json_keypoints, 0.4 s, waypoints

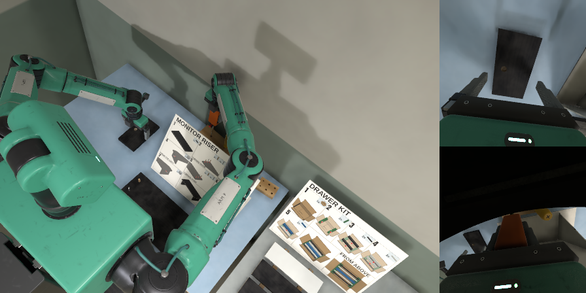R 714 64 235, -1 0 -100, -4 -100 0, 42. L 517 331 56, 0 -1 -100, 5 -100 1, 110. Base. Camera 14 -324 1378, 45 22 -86, 63 -77 14
{"right": {"points": [715.5, 63.4, 355.3, 715.7, 94.6, 235.4, 713.2, 32.8, 235.2]}, "left": {"points": [516.5, 331.8, 176.2, 519.9, 266.1, 56.7, 513.2, 395.6, 55.6]}, "base": [0.0, 0.0, 0.000]}

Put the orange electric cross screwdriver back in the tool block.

{"right": {"points": [714.2, 63.4, 337.7, 714.2, 89.7, 217.7, 712.1, 37.8, 217.6]}, "left": {"points": [516.4, 331.7, 176.2, 519.8, 266.1, 56.6, 513.1, 395.6, 55.7]}, "base": [0.1, 0.0, 0.000]}
